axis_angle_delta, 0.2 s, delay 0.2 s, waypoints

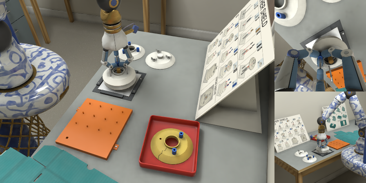R 385 178 53, 0 0 -100, 47 -88 0, 8, tips 0 -12 132, 11 6 132, -10 6 132. Base. Camera 729 -473 614, -28 67 -69, 94 34 -6

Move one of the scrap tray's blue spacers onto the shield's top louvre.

position: 0.0 0.0 0.0; rotation: -0.12 -0.96 0.24 0.5; gripper: 1.2; thumb: 0.0 -0.3 0.0; index: 0.3 0.1 0.0; middle: -0.3 0.1 0.0
base: 0.0 0.0 0.0
